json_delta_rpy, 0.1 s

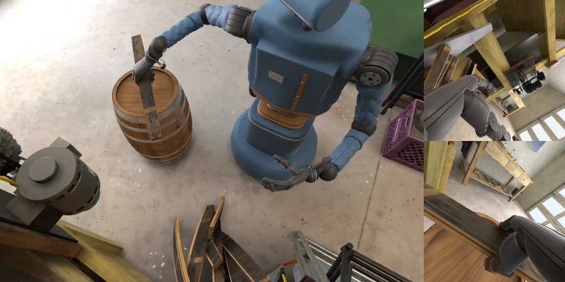R 348 -654 659, -1 -5 -100, 71 -70 3, 36, tips 17 20 122, 26 76 124, 6 69 124, -15 73 120. L 514 96 739, 4 -99 10, -100 -4 3, 88, tips 17 6 124, 28 -99 125, 6 -99 125, -17 -99 121. Camera 937 116 1618, -41 -27 -87, -51 86 -3

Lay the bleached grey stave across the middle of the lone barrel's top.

{"right": {"position": {"x": -5.0, "y": -11.1, "z": -11.2}, "grip": 0.22}}
